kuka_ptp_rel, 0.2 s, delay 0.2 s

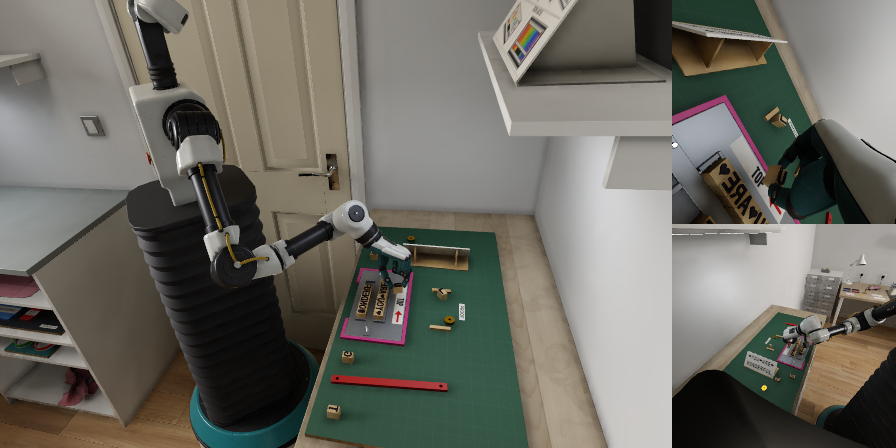R joints -10 37 108 -1 -73 33, 377 -489 75, -13 -32 -94, 91 -41 2, 10, tips 15 29 124, 16 63 125, 6 45 62, -10 43 56, -22 42 51. Torso joints 459. Base. Camera -93 -1199 789, 34 78 -52, 89 -45 -9

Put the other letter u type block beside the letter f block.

PTP_REL {A1 0.17, A2 -5.44, A3 1.30, A4 -5.85, A5 -2.81, A6 0.37}
GRIP(0.0)
